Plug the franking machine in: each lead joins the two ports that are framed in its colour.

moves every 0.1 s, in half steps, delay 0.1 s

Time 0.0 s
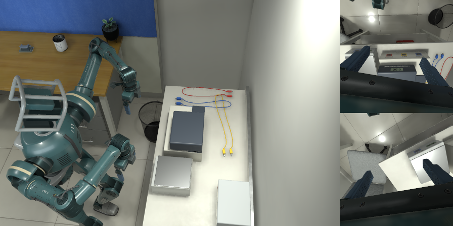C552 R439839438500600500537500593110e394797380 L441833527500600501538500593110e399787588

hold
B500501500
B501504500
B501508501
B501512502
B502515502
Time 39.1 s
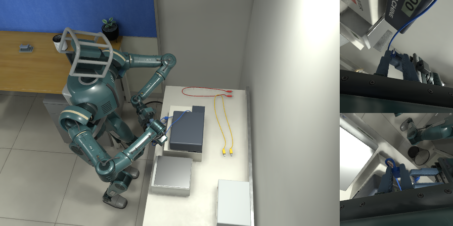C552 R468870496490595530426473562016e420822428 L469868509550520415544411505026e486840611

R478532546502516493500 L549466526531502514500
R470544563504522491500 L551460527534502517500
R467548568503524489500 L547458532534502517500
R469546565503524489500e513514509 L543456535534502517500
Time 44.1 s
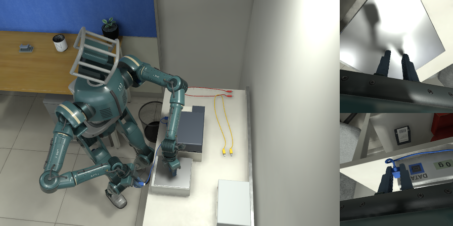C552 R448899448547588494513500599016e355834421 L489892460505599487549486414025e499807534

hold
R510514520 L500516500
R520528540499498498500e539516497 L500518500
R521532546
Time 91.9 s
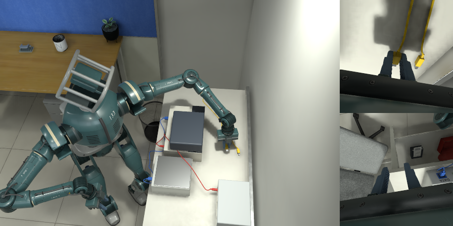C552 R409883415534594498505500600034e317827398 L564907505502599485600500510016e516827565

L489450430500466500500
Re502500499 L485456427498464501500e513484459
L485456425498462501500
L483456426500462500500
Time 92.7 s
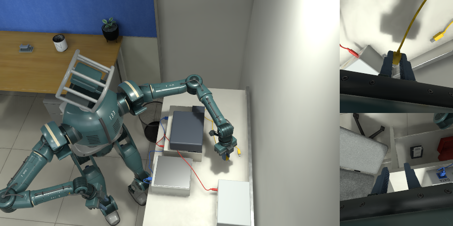C552 R409883415534594498505500600034e317827398 L558885474509599488581500559016e521821547

L478462429500464500500e502476435
L474470430499464498500
L471480433499462498500
L464494438500462500500
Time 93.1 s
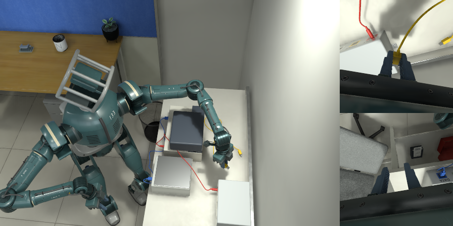C552 R409883415534594498505500600034e317827398 L553877458512599491561500579016e521817534

L458508441498464501500
L454524447498464501500
L450534450498464501500e490506445
L451538454500466500500e487504448
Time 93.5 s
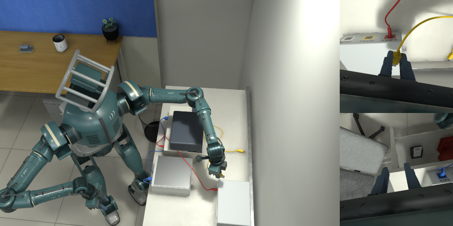C552 R409883415534594498505500600034e317827398 L545878445514599494537500593016e520817521

L455534459500470500500
L467526470500478500500
L478518481498486501500
L490508493498492501500
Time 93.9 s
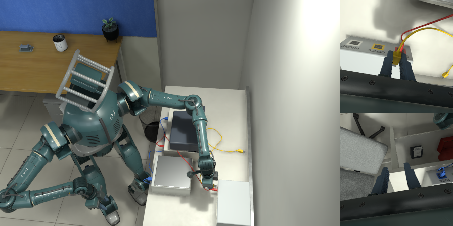C552 R409883415534594498505500600034e317827398 L535886436515599498515500599016e518818511

hold
hold
L500500500
hold
L499506490501500496500
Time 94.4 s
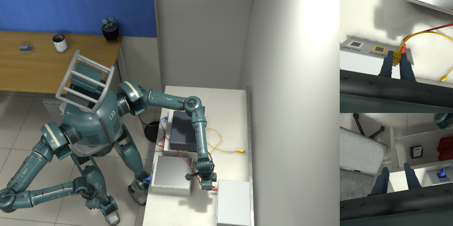C552 R409883415534594498505500600034e317827398 L534887435515599498512500599016e517819510

L501516473499500488500
L499532461497500482500
L499552461499500482500
L500564465498500484500
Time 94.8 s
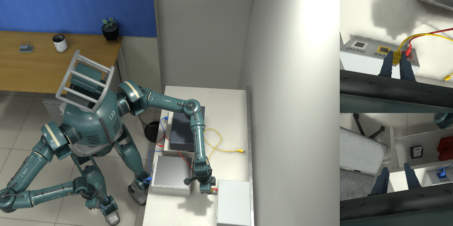C552 R409883415534594498505500600034e317827398 L534890430522597497512500599016e516821505

L499570467498500486500e478534459
L498560478497500488500e482526468
L499538488
L503518495499500498500
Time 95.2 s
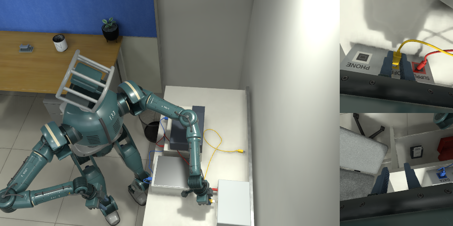C552 R409883415534594498505500600034e317827398 L534905424533594496511500599016e511827496

L508506498
L510500499
L512498499
L516498499
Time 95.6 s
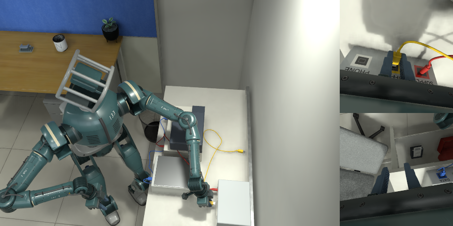C552 R409883415534594498505500600034e317827398 L535907423533594496511500599016e510829495

L520500498
L524500497
L528498496
L528498496
